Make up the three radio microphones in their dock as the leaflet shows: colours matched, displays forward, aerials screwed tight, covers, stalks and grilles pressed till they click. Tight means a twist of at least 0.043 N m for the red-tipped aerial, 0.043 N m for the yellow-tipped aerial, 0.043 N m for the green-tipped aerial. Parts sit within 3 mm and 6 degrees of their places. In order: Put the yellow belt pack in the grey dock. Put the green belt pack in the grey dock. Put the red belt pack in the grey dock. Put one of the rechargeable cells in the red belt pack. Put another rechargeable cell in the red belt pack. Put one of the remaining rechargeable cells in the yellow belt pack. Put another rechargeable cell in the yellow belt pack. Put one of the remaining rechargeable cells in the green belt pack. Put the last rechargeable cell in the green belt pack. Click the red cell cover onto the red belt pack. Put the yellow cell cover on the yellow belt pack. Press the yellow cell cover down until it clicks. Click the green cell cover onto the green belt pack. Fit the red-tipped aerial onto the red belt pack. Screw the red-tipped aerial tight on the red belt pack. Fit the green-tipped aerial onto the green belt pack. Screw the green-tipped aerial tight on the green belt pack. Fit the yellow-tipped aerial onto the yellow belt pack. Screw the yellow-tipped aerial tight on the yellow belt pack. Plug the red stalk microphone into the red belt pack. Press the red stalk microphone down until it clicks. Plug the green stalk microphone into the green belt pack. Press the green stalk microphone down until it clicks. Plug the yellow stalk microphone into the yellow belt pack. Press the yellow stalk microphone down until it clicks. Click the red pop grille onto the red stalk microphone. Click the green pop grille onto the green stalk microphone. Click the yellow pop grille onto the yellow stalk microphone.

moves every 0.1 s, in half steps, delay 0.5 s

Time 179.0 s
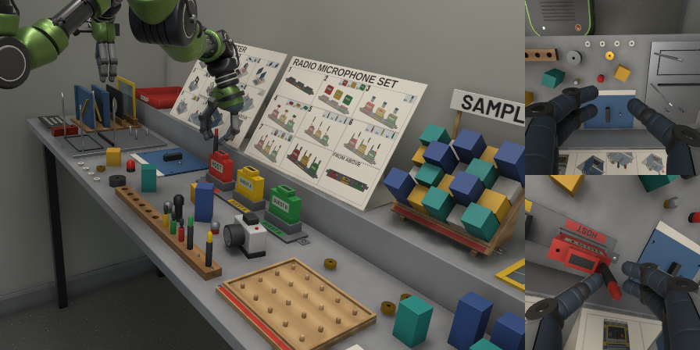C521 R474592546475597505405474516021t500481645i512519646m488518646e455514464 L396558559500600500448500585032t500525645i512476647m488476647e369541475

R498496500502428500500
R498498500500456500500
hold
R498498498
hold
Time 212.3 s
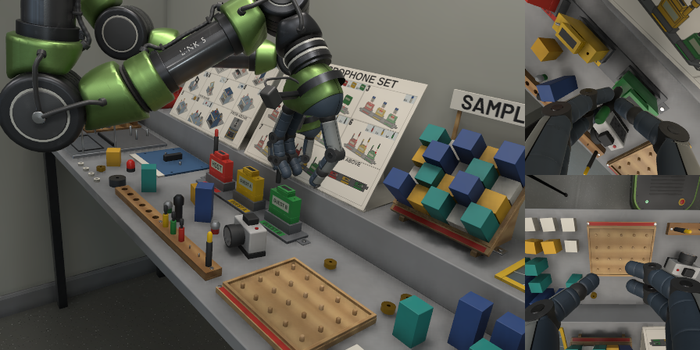C521 R518559401500600500431500573029t500477645i512522646m488522646e430541395 L517589492471595508592530475002t500510645i512493646m488490646e430523488

hold
L496500499498500502500
L496502499495500503500
L498504502
L498504502496500501500
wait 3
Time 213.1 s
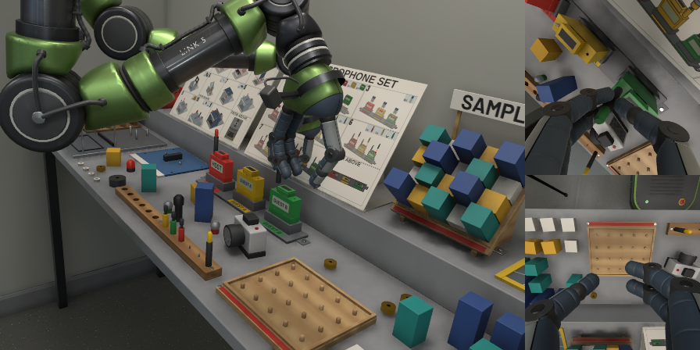C521 R518559401500600500431500573029t500477645i512522646m488522646e430541395 L517589492471595507592530475002t500510645i512493646m488490646e431523488

hold
L496502499
L498504500
L498506500
L498504500
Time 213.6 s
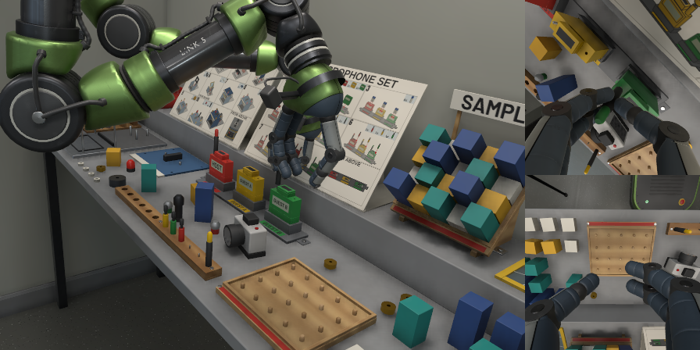C521 R518559401500600500431500573029t500477645i512522646m488522646e430541395 L517590492470595505592531474002t500510645i512493646m488490646e431523489

L496504499
L496506499
L496506501
L496506501
L498504502
hold
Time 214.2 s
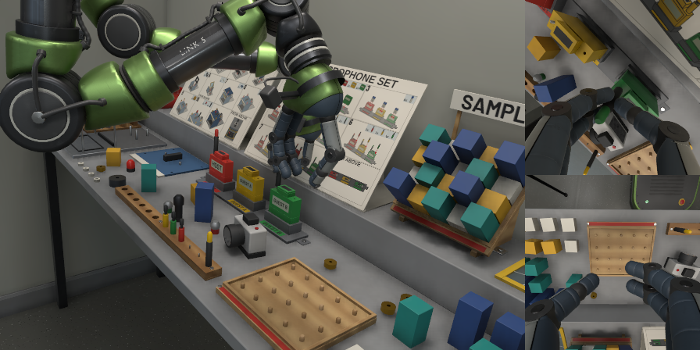C521 R518559401500600500431500573029t500477645i512522646m488522646e430541395 L517591492470595505592530474002t500510645i512493646m488490646e431523489

hold
hold
L496498497500516500500
L496498497500534500500t500495498i500504498m500505498
L497498495500562500500
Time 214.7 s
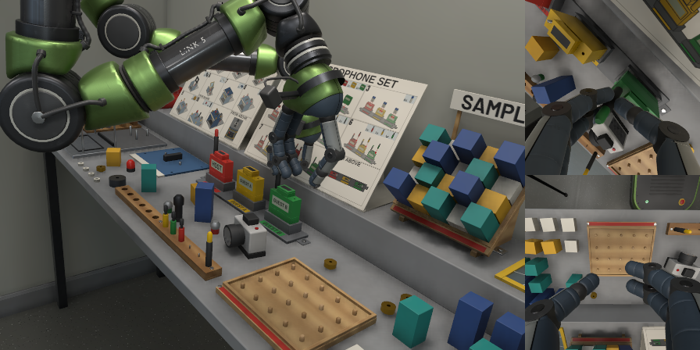C521 R518559401500600500431500573029t500477645i512522646m488522646e430541395 L517592492470595505592531474001t500510645i512493646m488490646e432522489

L495498495500586500500
L493498493500612500500i500504499
L491498493500628500500
L489498492500638500500
L489498494500644500500
L488498496498644500500
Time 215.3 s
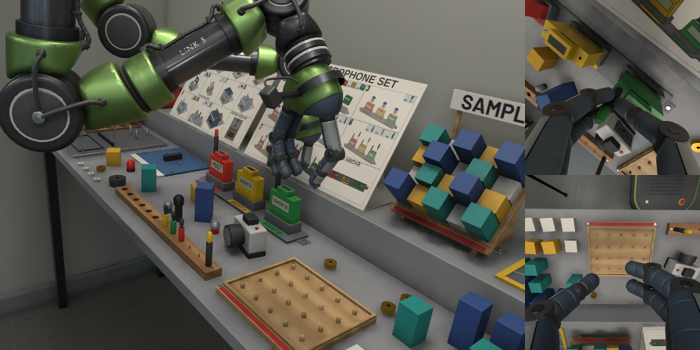C521 R518559401500600500431500573029t500477645i512522646m488522646e430541395 L516592492471595510586531460001t500510645i512493646m488490646e432522489

L488498498498644502500
L488500500498644502500
L488498502500646502500
L490498503500646502500
L489498505500644502500
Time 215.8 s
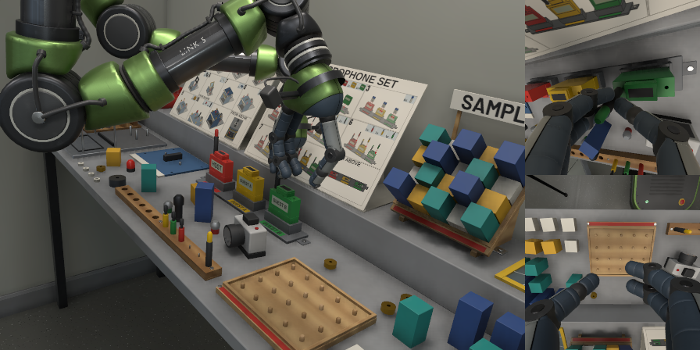C521 R518559401500600500431500573029t500477645i512522646m488522646e430541395 L515592491489595530523532408001t500510645i512493646m488491646e431523488

L491498507500644502500
L493500507500644502500
L495500507500644502500
L495498507502644500500
L497498510502644500500
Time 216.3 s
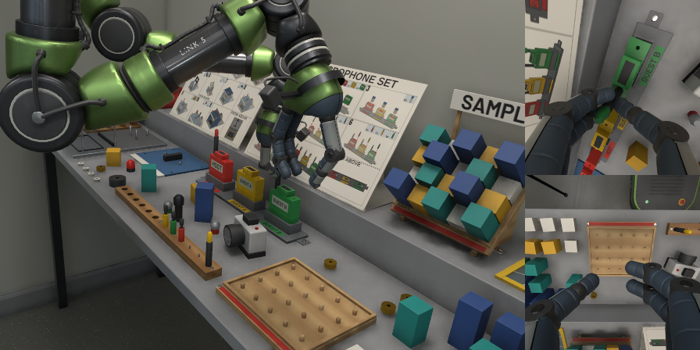C521 R518559401500600500431500573029t500477645i512522646m488522646e430541395 L514592492523595522426531441001t500510645i512494646m488491646e429525487

L501498508502646500500
L503498508502646500500
L503498506502646500500
L503500506502644500500
L505500505502642500500
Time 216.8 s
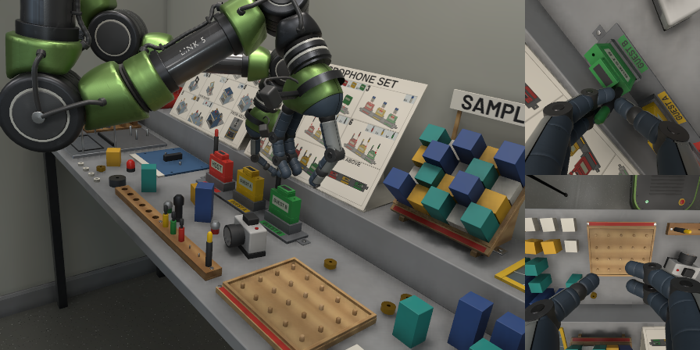C521 R518559401500600500431500573029t500477645i512522646m488522646e430541395 L514592493530595492411531532001t500510645i512494646m488491646e427526488

L506500503502634498500
L506498501502620498500
L504498501502596498500
L502498500500570498500
L500498500500542498500
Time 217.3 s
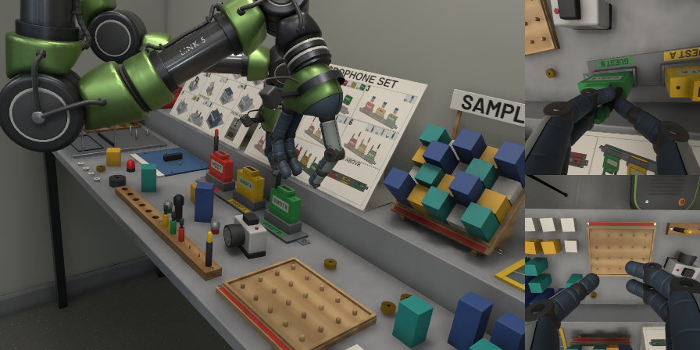C521 R518559401500600500431500573029t500477645i512522646m488522646e430541395 L515593493509595470482531593001t500510645i512494646m488491646e427525489

hold
hold
L496498499
hold
hold
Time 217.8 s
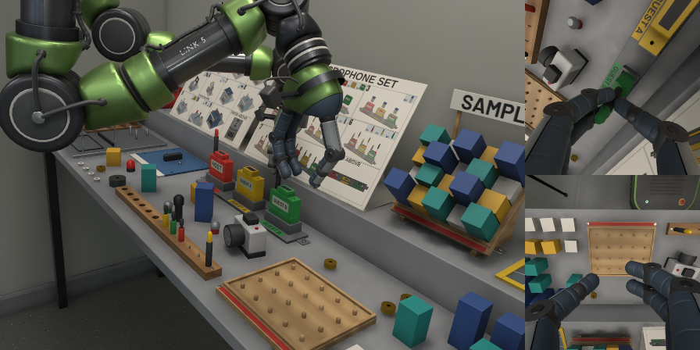C521 R518559401500600500431500573029t500477645i512522646m488522646e430541395 L516593494487595472549531581001t500510645i512494646m488491646e429525489

hold
L496498501500498500500
L496498501500492500500t500498499i500499499m500501499
L496498501500480500500t500504500i500493500m500496500
L496498501500466500500t500509500i500489500m500492500
L494498501500442500500t500509501i500489501m500492501
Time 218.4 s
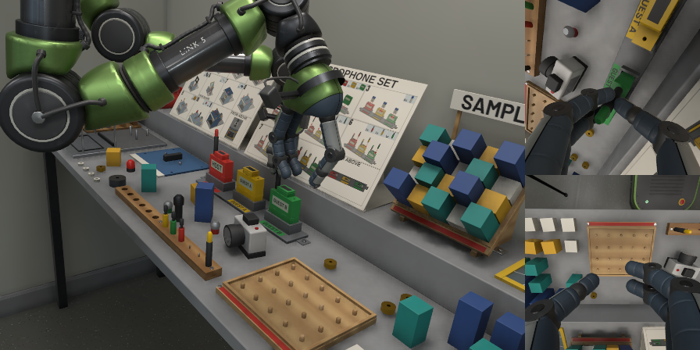C521 R518559401500600500431500573029t500477645i512522646m488522646e430541395 L516593494486595473554530579001t500510645i512494646m488491646e428525489

L492498501500418500500t500506501i500491501
L488498500500394500500i500496500
L488498500500374500500i500499500m500499500
L488498500500362500500i500501500
L488498500500358502500
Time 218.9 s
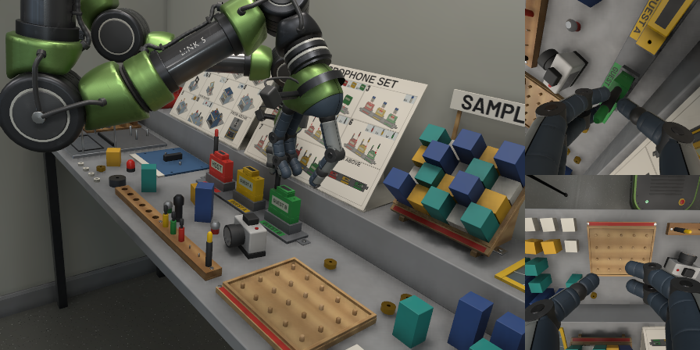C521 R518559401500600500431500573029t500477645i512522646m488522646e430541395 L516592494490595471539530587016t500517645i512485646m488484646e428525489

L488498498500356502500
L490498497500356502500
L493498495500356502500
L493498495500356502500
L495498493498356500500
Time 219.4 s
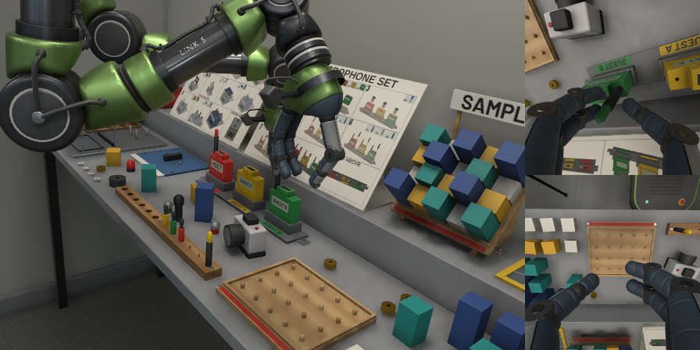C521 R518559401500600500431500573029t500477645i512522646m488522646e430541395 L514592493516595474459531586021t500519646i512482647m488482647e426526488

L497498494498354500500
L499496494498354500500
L499496494498354500500
L501496496498356500500
L501498496498356500500
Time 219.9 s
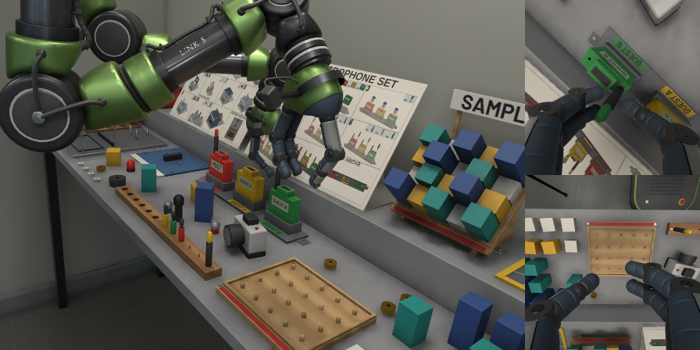C521 R518559401500600500431500573029t500477645i512522646m488522646e430541395 L514592493531595497407531519021t500519646i512482647m488482647e427526488

L503498496498356500500
L504498499498354498500
L504498501498354498500
L506498503498354498500
L505496505498356498500
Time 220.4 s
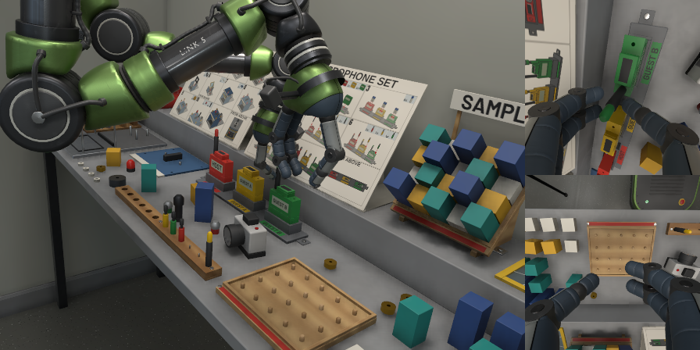C521 R518559401500600500431500573029t500477645i512522646m488522646e430541395 L515592492517595527444532423021t500519646i512482647m488482647e429524487

L505496507500358498500
L501498506500368498500
L501498506500382498500
L499498506500404498500
L499498506502428498500
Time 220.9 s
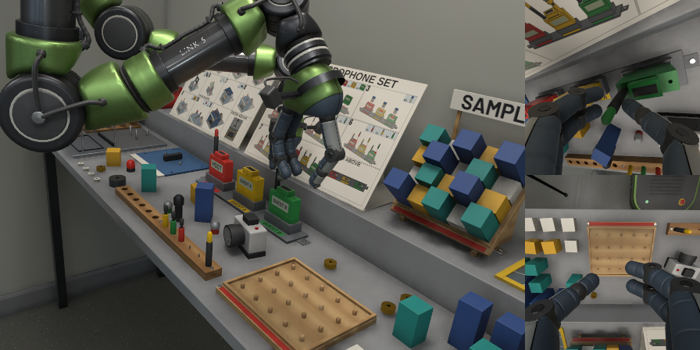C521 R518559401500600500431500573029t500477645i512522646m488522646e430541395 L516592493486595529538532413021t500519646i512482647m488482647e431523488

L497498504502456498500
hold
hold
hold
hold
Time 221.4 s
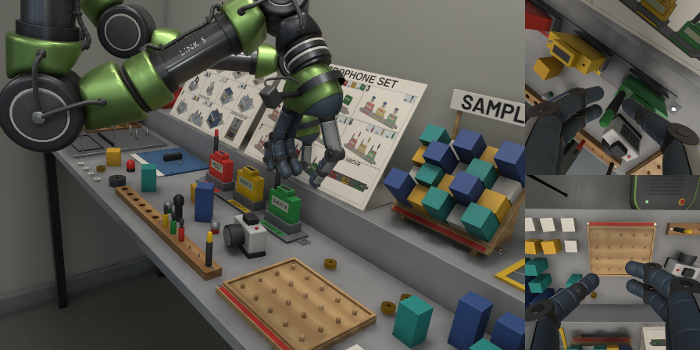C521 R518559401500600500431500573029t500477645i512522646m488522646e430541395 L516592494470595511589532467021t500519646i512482647m488482647e431523489

Lt500496500i500504500m500505500
L496498499500502500500t500495500i500505500m500506500
Lt500495500i500505500m500506500
Lt500495500i500505500m500506500
L496498499500502500500t500495500i500505500m500506500
Lt500495500i500505500m500501500
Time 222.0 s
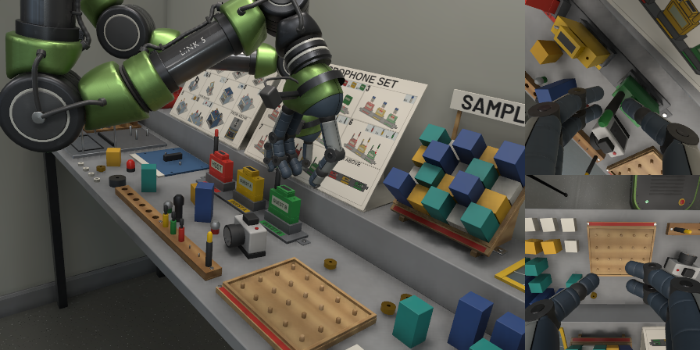C521 R518559401500600500431500573029t500477645i512522646m488522646e430541395 L516592494469595508592532476019t500519646i512483647m488482647e431523489

L498498502500504500500t500500499i500505500
L498500502500506500500i500505500m500501499
L498500500500512500500t500495498i500502499m500506498
L498498500500522500500t500490497i500503498m500509497
L498498498500544500500t500488496i500504497m500510496
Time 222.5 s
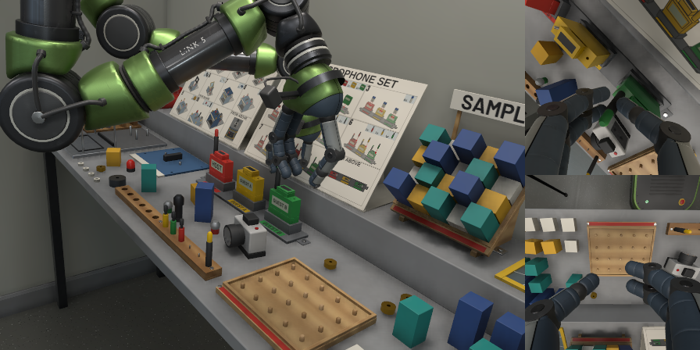C521 R518559401500600500431500573029t500477645i512522646m488522646e430541395 L516592494469595509591532475006t500513646i512490647m488488648e431523488

L499498496500568500500t500490496m500511496
L497498494500600500500
L497498492498624500500t500492497
L495498489498638500500
L495498489498644500500t500491496i500501499m500512495
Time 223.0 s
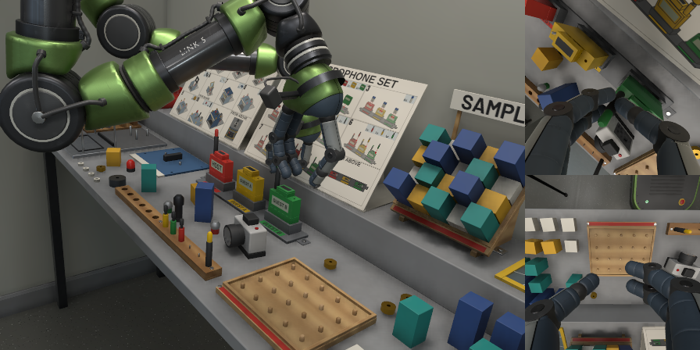C521 R518559401500600500431500573029t500477645i512522646m488522646e430541395 L516592494470595513587532463001t500510645i512496645m488488647e431523488

L493498491498648500500i500502499m500513495
L493498491498648500500
L491498493498648500500
L491498495500648500500
L488498496500648500500
